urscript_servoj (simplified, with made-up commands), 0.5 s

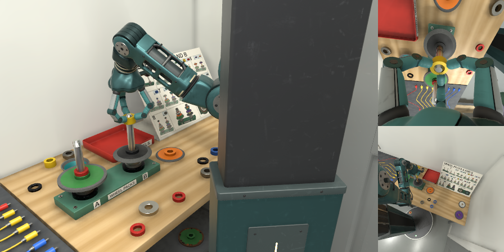R joints -75 4 123 -31 -99 -140, 218 306 183, 0 0 -100, -92 -38 0, 30, tips 0 -27 136, 18 10 135, -19 11 136. Torso joints 837. Base. Camera -628 198 541, 91 -6 -41, -7 -100 -1
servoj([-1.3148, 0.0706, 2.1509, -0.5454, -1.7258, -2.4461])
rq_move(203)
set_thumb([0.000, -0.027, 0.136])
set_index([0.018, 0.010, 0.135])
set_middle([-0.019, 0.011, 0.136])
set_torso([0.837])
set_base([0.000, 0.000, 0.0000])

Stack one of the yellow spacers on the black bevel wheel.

servoj([-1.3122, -0.0068, 1.9648, -0.5403, -1.4989, -2.3123])
rq_move(228)
set_thumb([0.000, -0.019, 0.132])
set_index([0.008, 0.005, 0.129])
set_middle([-0.008, 0.004, 0.129])
set_base([0.000, 0.000, 0.0001])
